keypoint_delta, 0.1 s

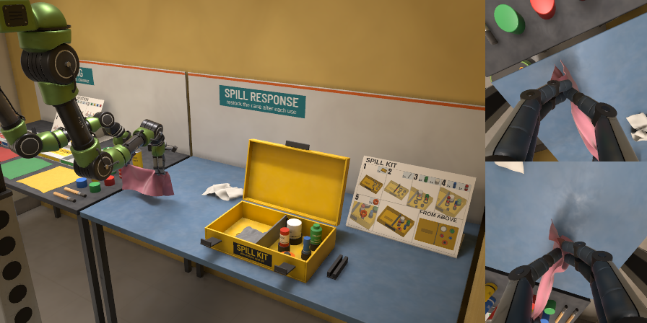R -370 756 1753, 2 100 2, -8 3 -100, 0, tips 0 -13 145, 12 1 145, -12 3 147. L -557 756 1872, 2 100 3, 87 -3 49, 0, tips 0 5 145, 12 0 145, -12 -6 147. Base. Camera 1736, 0 38 93, 100 1 0

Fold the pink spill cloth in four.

R496498492501499507500500498t500522489i500486493m500482490 L496498492504499505496500501t500481489i500512493m500518491 B500500500
